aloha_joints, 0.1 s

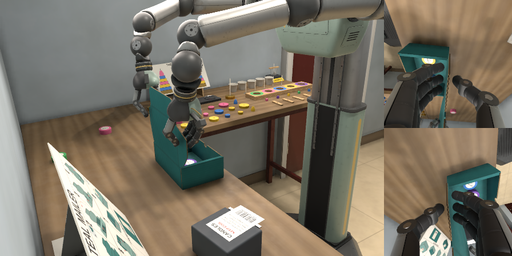R joints 93 40 -104 76 -64 15 -30, 649 -236 181, 10 29 -95, -93 37 1, 14, tips 0 -16 144, 23 16 146, 0 16 146, -23 15 147. L joints 93 -1 -121 33 -64 43 -54, 695 41 182, -6 -30 -95, 99 -13 -3, 15, tips 0 17 145, 23 -16 146, 0 -16 146, -23 -16 146. Torso joints 829. Base. Camera 1156 790 566, -51 -77 -37, -82 57 -5
[1.622, -0.015, -2.115, 0.570, -1.118, 0.758, -0.950, 0.12, 0.000, 0.017, 0.145, 0.023, -0.016, 0.146, 0.000, -0.016, 0.146, -0.023, -0.016, 0.146, 1.624, 0.705, -1.813, 1.318, -1.119, 0.261, -0.526, 0.11, 0.000, -0.016, 0.144, 0.023, 0.016, 0.146, 0.000, 0.016, 0.146, -0.023, 0.015, 0.147, 0.829, 0.000, 0.000, 0.000]

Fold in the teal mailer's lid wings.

[1.624, -0.013, -2.113, 0.572, -1.119, 0.756, -0.950, 0.11, 0.000, 0.015, 0.145, 0.023, -0.014, 0.146, 0.000, -0.014, 0.146, -0.023, -0.014, 0.146, 1.624, 0.705, -1.813, 1.318, -1.119, 0.261, -0.525, 0.12, 0.000, -0.016, 0.145, 0.023, 0.014, 0.146, 0.000, 0.015, 0.146, -0.023, 0.014, 0.147, 0.829, 0.000, 0.000, 0.001]
